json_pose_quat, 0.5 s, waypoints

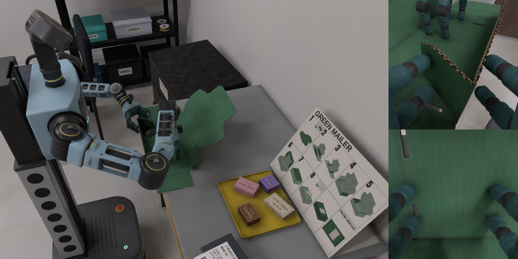R 416 -69 796, 0 1 -100, 0 100 1, 72, tips 19 -44 131, 19 44 131, -19 45 131, -19 -45 131. L 331 97 820, 36 -88 -31, -92 -38 1, 51, tips 19 37 131, 19 -30 131, -19 -29 131, -19 32 131. Base. Camera 239 -1083 1815, 20 72 -66, 96 -28 -2
{"right": {"position": [0.416, -0.069, 0.796], "rotation": [0.000, -0.002, -1.000, -0.003], "gripper": 0.072, "thumb": [0.019, -0.044, 0.131], "index": [0.019, 0.044, 0.131], "middle": [-0.019, 0.045, 0.131], "ring": [-0.019, -0.045, 0.131]}, "left": {"position": [0.331, 0.097, 0.820], "rotation": [0.328, 0.675, -0.449, 0.485], "gripper": 0.051, "thumb": [0.019, 0.037, 0.131], "index": [0.019, -0.030, 0.131], "middle": [-0.019, -0.029, 0.131], "ring": [-0.019, 0.032, 0.131]}, "base": [0.000, 0.000, 0.000]}

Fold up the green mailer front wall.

{"right": {"position": [0.416, -0.069, 0.789], "rotation": [-0.002, 0.002, -1.000, 0.001], "gripper": 0.074, "thumb": [0.019, -0.044, 0.132], "index": [0.019, 0.045, 0.131], "ring": [-0.019, -0.046, 0.131]}, "left": {"position": [0.319, 0.185, 0.825], "rotation": [0.353, 0.651, -0.483, 0.467], "gripper": 0.024, "thumb": [0.019, 0.032, 0.131], "index": [0.019, -0.031, 0.131], "middle": [-0.019, -0.031, 0.131], "ring": [-0.019, 0.031, 0.131]}}
